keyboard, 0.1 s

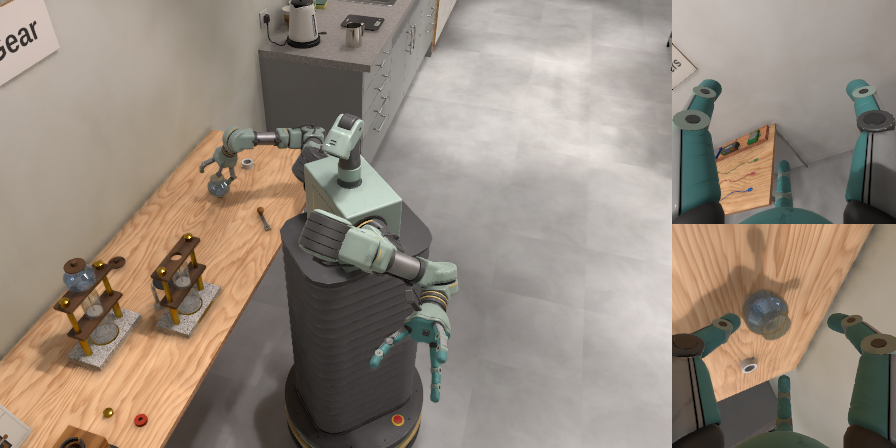R -476 1343 1849, -44 83 35, -64 -56 52, 107, tips 0 -62 146, 53 31 146, -53 31 147. L 143 955 653, -30 7 -95, -95 0 30, 142, tips 0 82 147, 71 -41 147, -71 -41 147. Base. Camera 1500, -1 66 75, 100 1 0

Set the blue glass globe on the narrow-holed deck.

R> a1 f4 w3
